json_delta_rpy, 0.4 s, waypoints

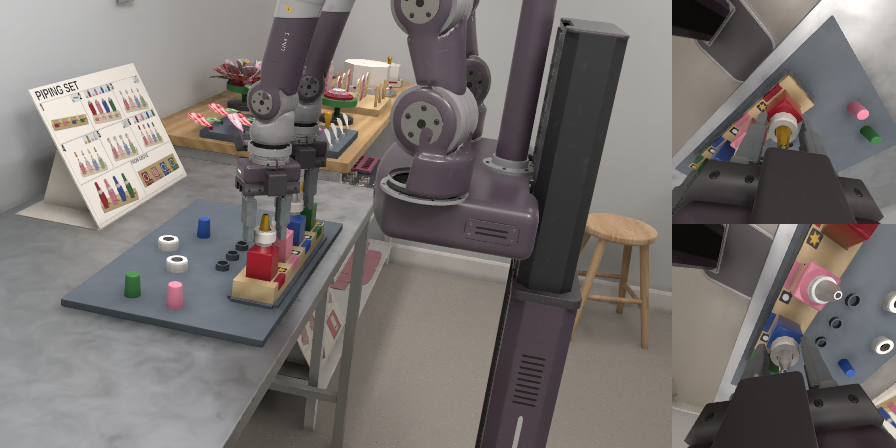R 314 -40 130, 0 -1 -100, 79 61 -1, 46. L 316 129 129, -1 0 -100, 79 61 -1, 46. Base. Camera -22 1276 596, 18 -92 -35, -97 -22 10

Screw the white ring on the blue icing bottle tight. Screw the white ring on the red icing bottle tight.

{"right": {"position": {"x": 0.1, "y": -0.3, "z": -0.4}, "rotation": {"roll": 0.3, "pitch": -0.3, "yaw": 23.5}, "grip": 0.39}, "left": {"position": {"x": 0.1, "y": -0.1, "z": 0.5}, "rotation": {"roll": 0.4, "pitch": -0.2, "yaw": 23.4}, "grip": 0.34}}
